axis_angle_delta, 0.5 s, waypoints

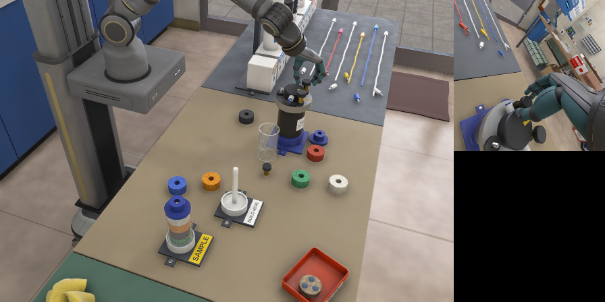R 625 40 199, -1 -1 -100, 88 47 -1, 32, tips 14 17 104, 18 62 106, 3 61 105. Base. Camera 783 -994 830, -27 70 -66, 93 37 1

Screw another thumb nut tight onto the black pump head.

position: 0.1 -0.2 0.1; rotation: 0.02 0.00 1.00 46.2; gripper: 3.1; thumb: 0.0 0.0 0.0; index: 0.0 0.0 0.0; middle: 0.0 -0.1 0.0
base: 0.0 0.0 0.0
